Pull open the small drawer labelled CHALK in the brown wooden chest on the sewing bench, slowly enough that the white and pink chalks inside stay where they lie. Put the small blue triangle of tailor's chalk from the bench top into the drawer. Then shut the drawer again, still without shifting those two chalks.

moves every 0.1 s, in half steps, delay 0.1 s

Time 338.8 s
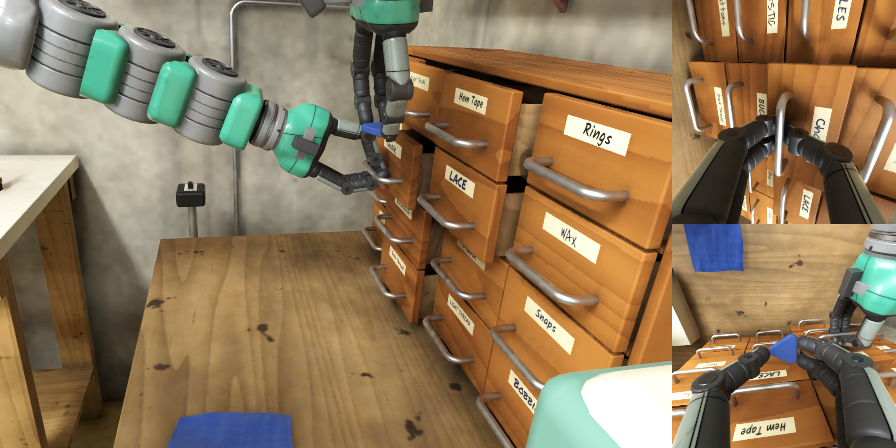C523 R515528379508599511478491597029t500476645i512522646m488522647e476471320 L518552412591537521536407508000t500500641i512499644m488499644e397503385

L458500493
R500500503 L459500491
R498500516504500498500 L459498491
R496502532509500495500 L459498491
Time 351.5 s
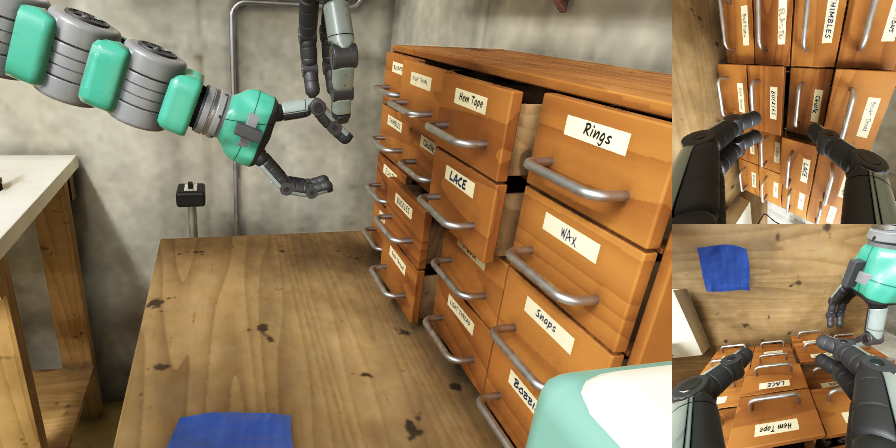C523 R501522373508599513478489597069t500457645i512543647m488543646e466462309 L502548408591537520536407508050t500534645i512467647m488467647e381498385

done
